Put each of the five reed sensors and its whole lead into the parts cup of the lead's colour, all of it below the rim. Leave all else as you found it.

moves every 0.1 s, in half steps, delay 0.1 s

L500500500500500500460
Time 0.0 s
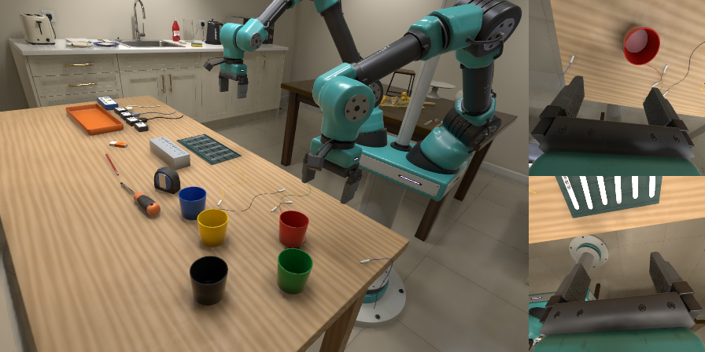C529 R475569535500600500430500571094 L542581392500600500429500571095

L507508495500504500460
L519518488500508500460
L537534479500516500460
L553548471500524500460
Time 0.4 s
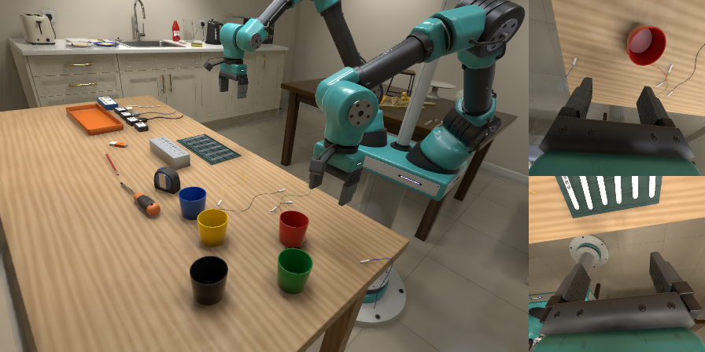C529 R475569535500600500430500571094 L545583391500600500433500574067

L564558465500528500462
L567560462500530500500
L567560462500530500500
L567562462500530500500
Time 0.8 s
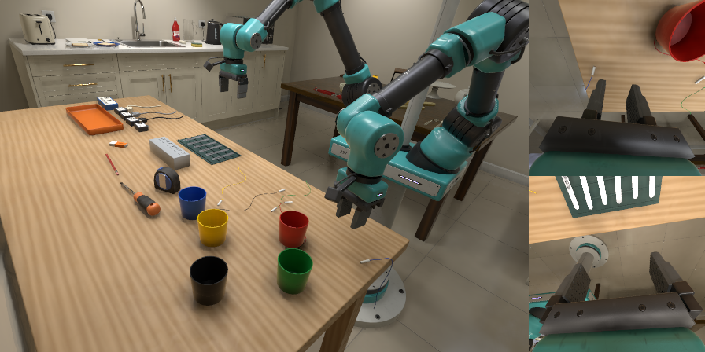C529 R475569535500600500430500571094 L559596383500600500450500587031

L554552468500524500500
L539536479500516500500
L523520487499510498500
L511508496
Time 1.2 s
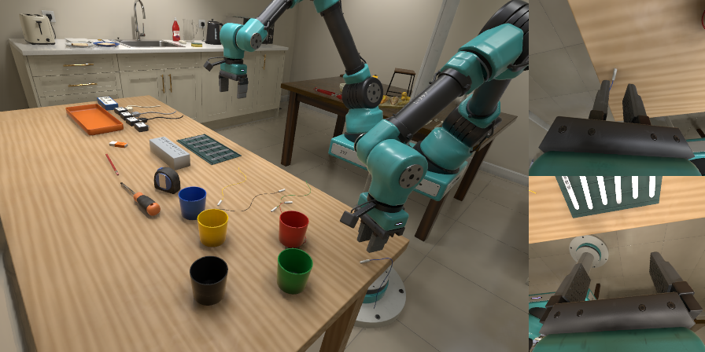C529 R475569535500600500430500571094 L569606377500600500465500594024

L502502499500502500500
L500500500
hold
L501508502
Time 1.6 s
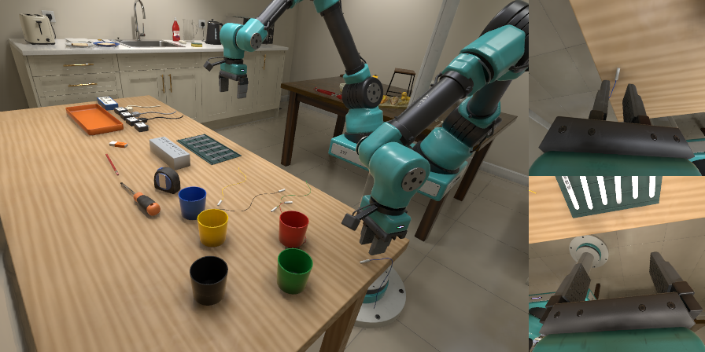C529 R475569535500600500430500571094 L570607376500600500466500594024

L503522501
L504536500500502500500
L504542500
L503538501500502500500
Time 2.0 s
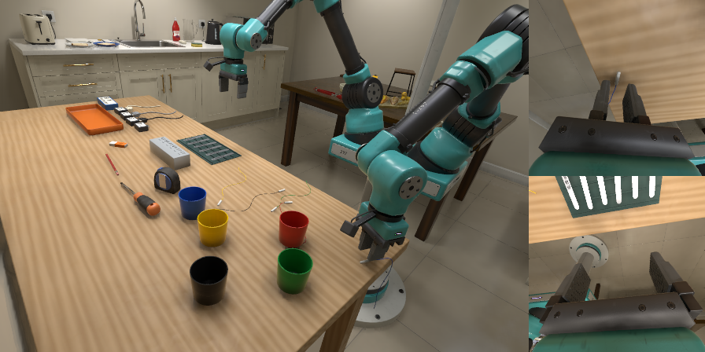C529 R475569535500600500430500571094 L571612376500600500467500594024

L500532500
L502518499
L502508499
hold
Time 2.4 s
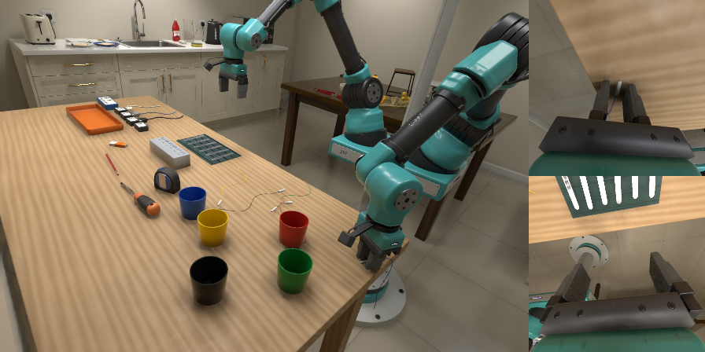C529 R475569535500600500430500571094 L571618376500600500467500595024

hold
L498504501
L498506501
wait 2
L500504500500500500492
L500500500500500500476
hold
L498500501
hold
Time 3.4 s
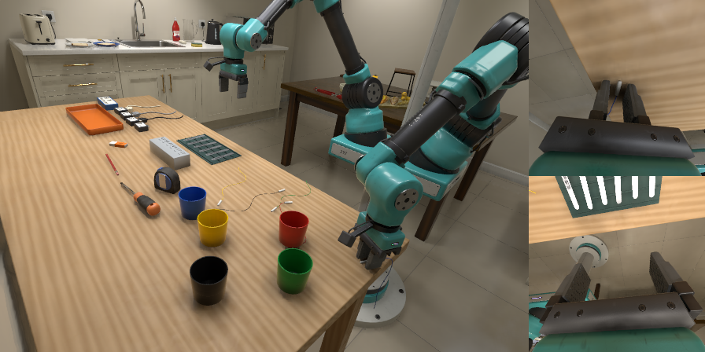C529 R475569535500600500430500571094 L571618376500600500467500594024

hold
hold
hold
hold
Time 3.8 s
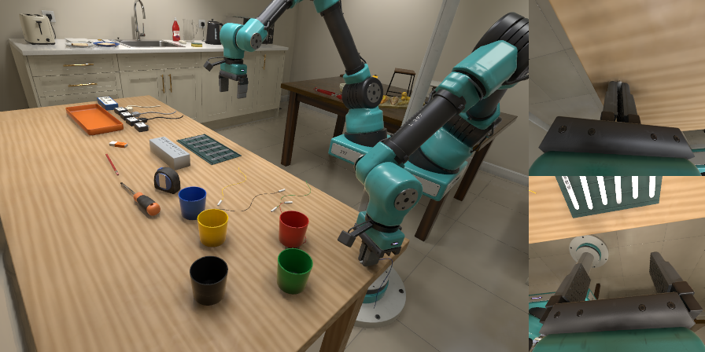C529 R475569535500600500430500571094 L571618377500600500467500594005

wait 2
L500472500
L500440500
L499410498
L499396498
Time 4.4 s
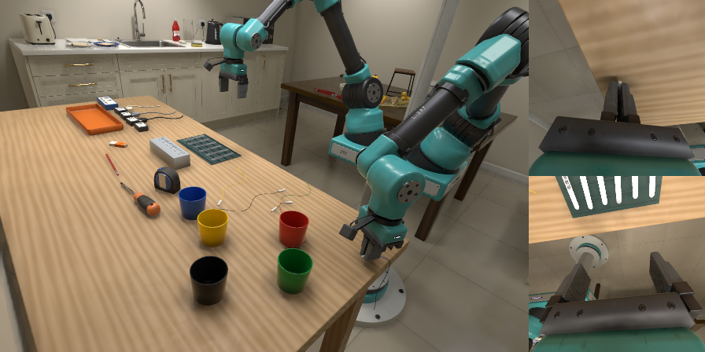C529 R475569535500600500430500571094 L571611377500600500467500594005

L500388500
L500386500
L500388500
L502390499
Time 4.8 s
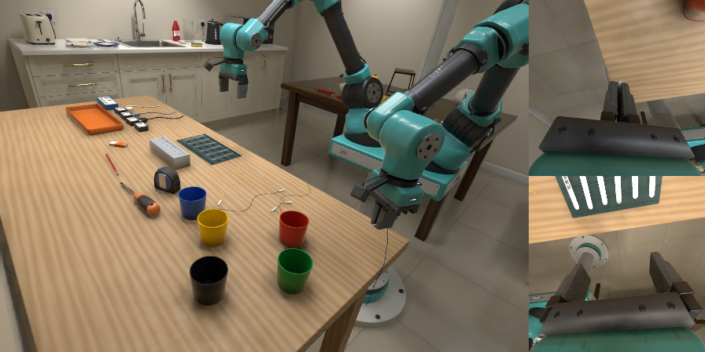C529 R475569535500600500430500571094 L571587377500600500467500594005

L507398502
L508410503
L511432502500494504500
L511450502499486509500
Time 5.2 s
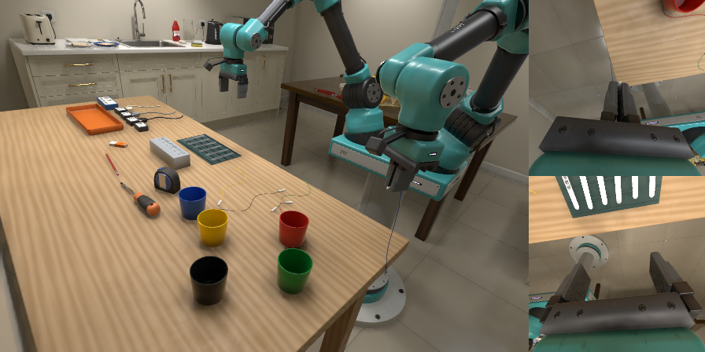C529 R475569535500600500430500571094 L572565377500600500467500595005

L501454502498480516500
L486448503500474522500
L472430506500472523500
L459418509500472523500
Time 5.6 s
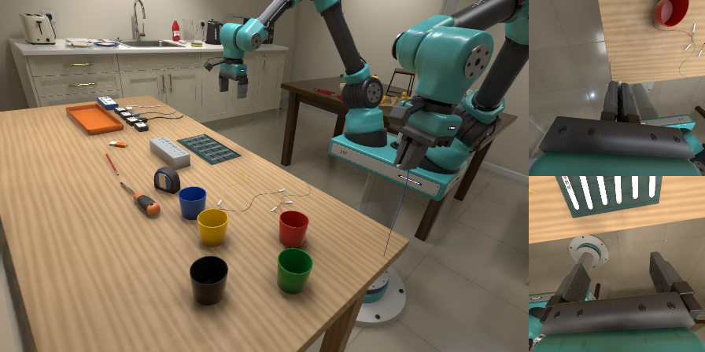C529 R475569535500600500430500571094 L572554378489599498454496589005

L447434512501472525500
L435462514503472525500
L424484519505474524500
L412494523506474526500
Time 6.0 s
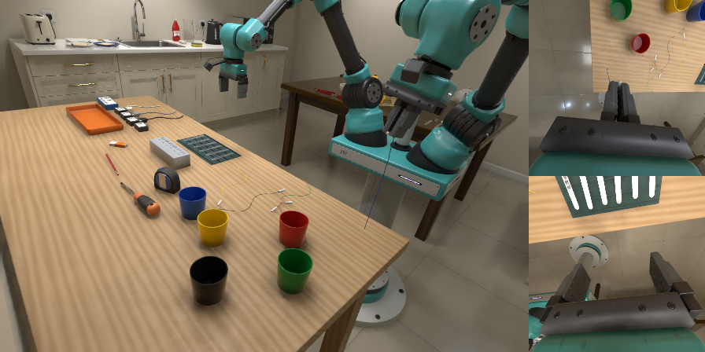C529 R475569535500600500430500571094 L561540380472596495438486577005

L411498524506474526500
L411498524507474525500
L411500524508474527500
L411498524510476526500
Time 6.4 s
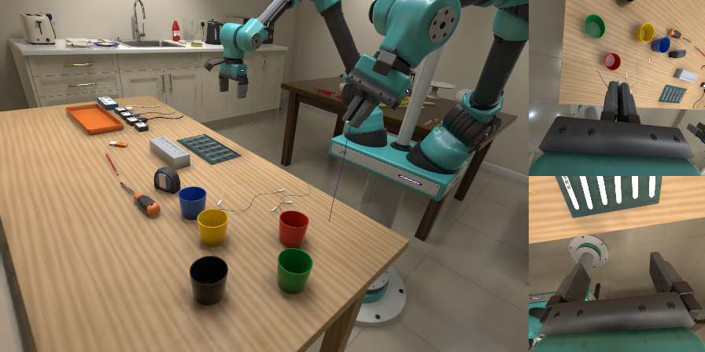C529 R475569535500600500430500571094 L542539385456589492428470562005

L409498524510476526500
L409500524513476527500
L409498526513478527500
L409498524513478527500
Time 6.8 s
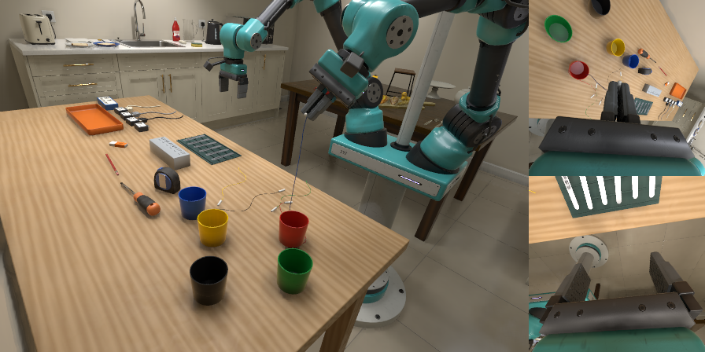C529 R475569535500600500430500571094 L522539391441580490426451545005

L407498525514480527500
L409498524515480528500
L409498524515480528500
L409498524517482528500
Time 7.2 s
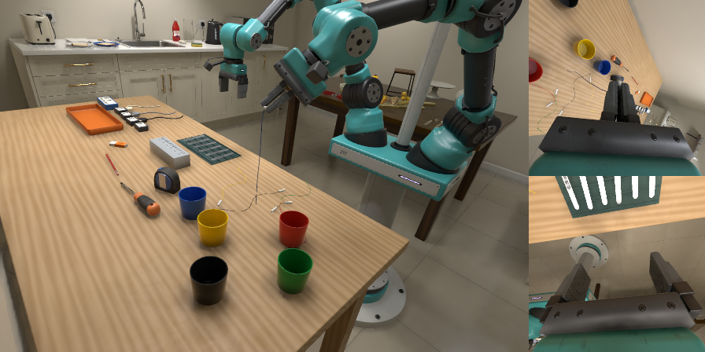C529 R475569535500600500430500571094 L502538396428568488432432527005

L407498525519484527500
L411496526517484528500
L418498521515488522500
L425500518511492517500
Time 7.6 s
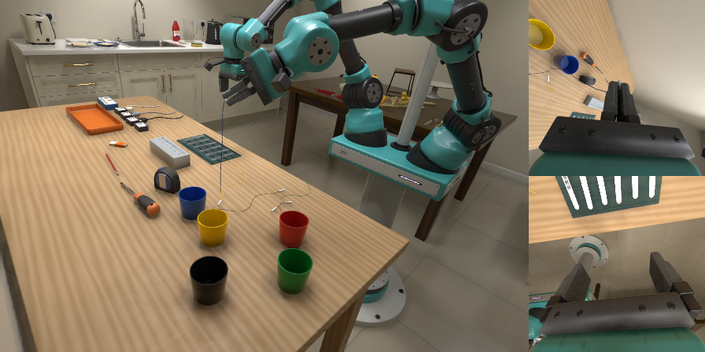C529 R475569535500600500430500571094 L482537402417554486444417508005

L436500518
L450500515501498504500
L462500508
L472502506
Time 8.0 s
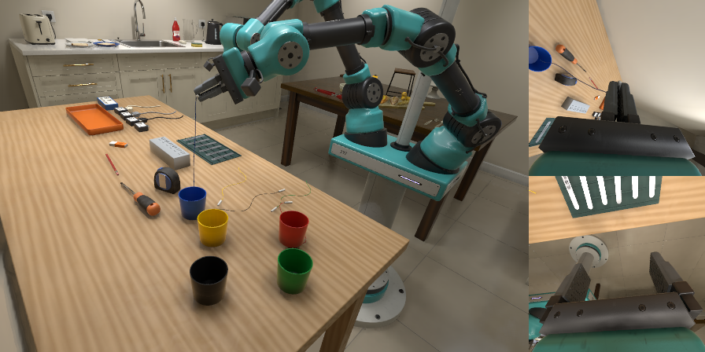C529 R475569535500600500430500571094 L468537405414549485451413502005

L485500506
hold
hold
hold
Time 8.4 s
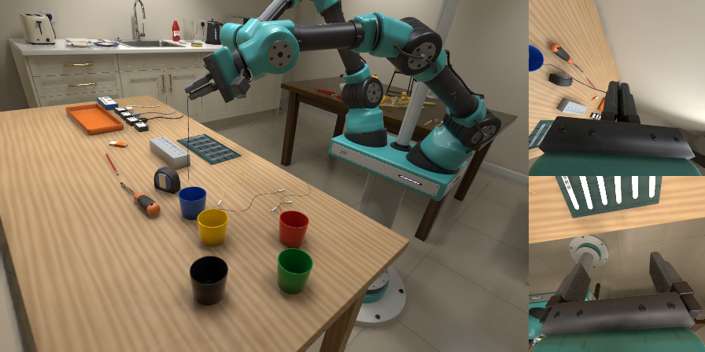C529 R475569535500600500430500571094 L464537406414548485451413501005

hold
hold
hold
hold
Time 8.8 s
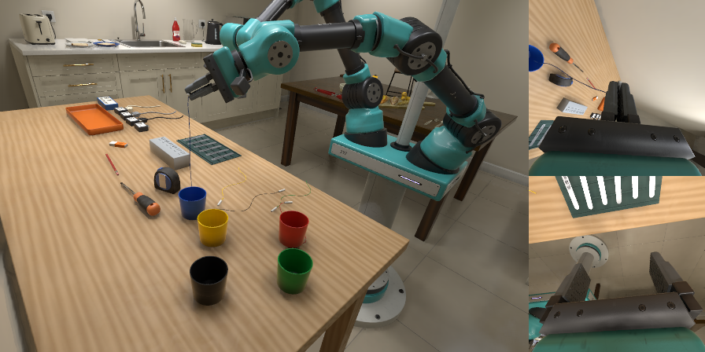C529 R475569535500600500430500571094 L464537406414548485451413502005

hold
hold
L503540486500498494500
L508580477497498486500
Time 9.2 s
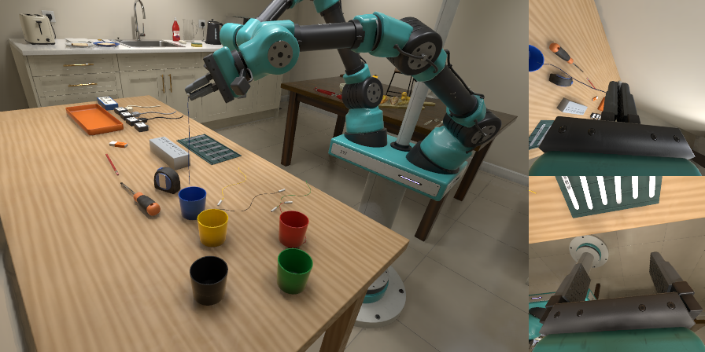C529 R475569535500600500430500571094 L464537406414548485451413502005

L512602487498498484500
L515594505498498484500
L508598514498496484500
L493594516497496486500
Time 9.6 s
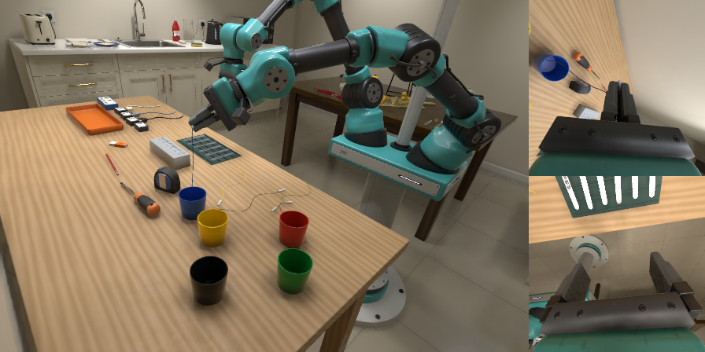C529 R475569535500600500430500571094 L466556404420557483442419502005

L474578499496498491500
L462560478498498494500
L464556467496498501500
L475554458490496512500
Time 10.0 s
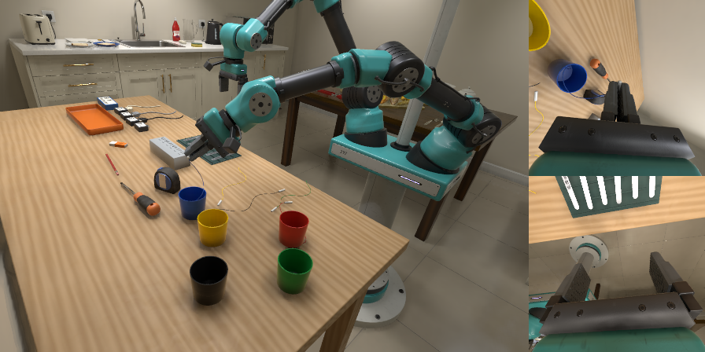C529 R475569535500600500430500571094 L462573403425563480435424502005

L490548452488496513500
L507538457490498506500
L519522467497498497500
L528514485504500488500
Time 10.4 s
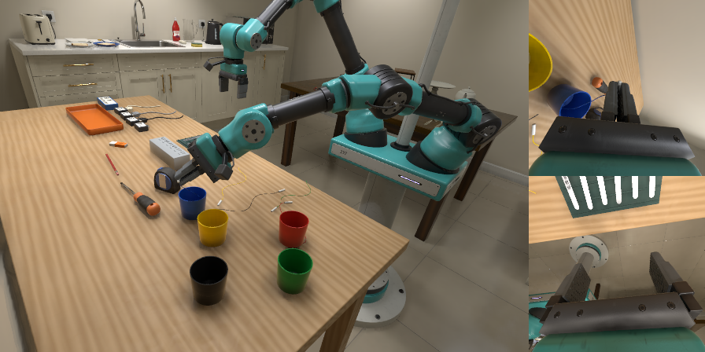C529 R475569535500600500430500571094 L459583394422557474440420506005

L532508500508500482500
L536506505510502481500
L544508513510502481500
L554510524508500482500
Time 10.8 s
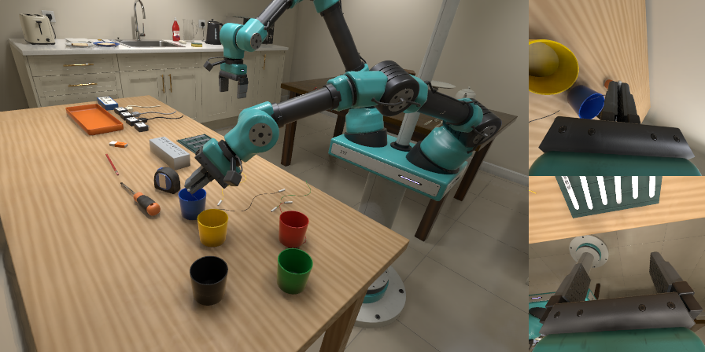C529 R475569535500600500430500571094 L466586393428566477432427503005

L549514539506500483500
L526516550506500483500
L490520553503500490500
L456522547495500504500
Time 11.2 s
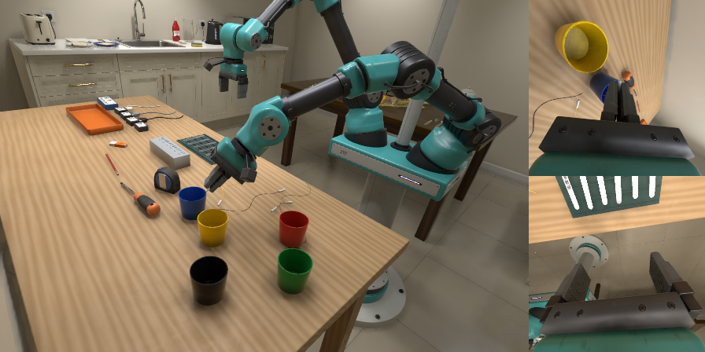C529 R475569535500600500430500571094 L475589400438576481423436499005

L450518532494500511500
L472508517
hold
hold
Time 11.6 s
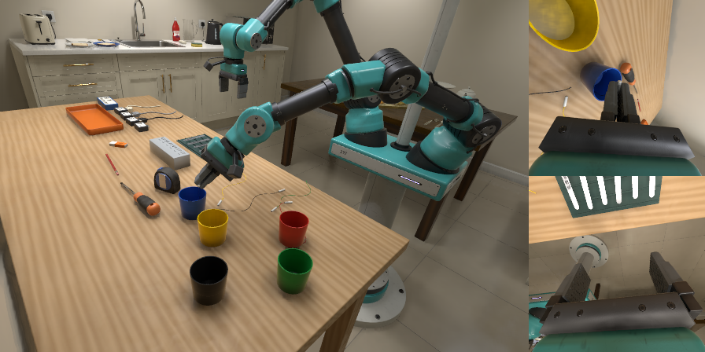C529 R475569535500600500430500571094 L467592408435573479425434501005

L489514504499500503500
L476528511
L472542511499500503500
L472544504
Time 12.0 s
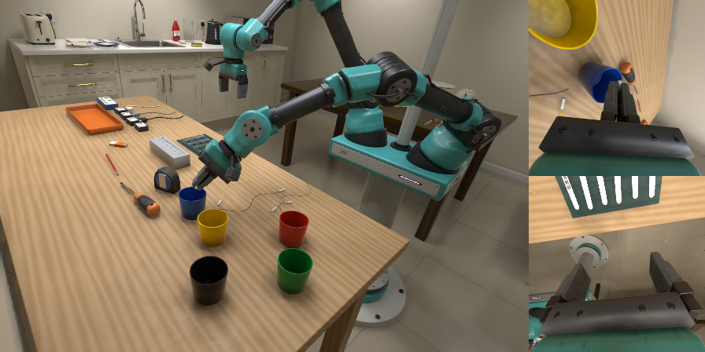C529 R475569535500600500430500571094 L465595409434572478426433502005

L476546499499500503500
L481536496499500503510
L490522495501500502508
L497506499500500500500
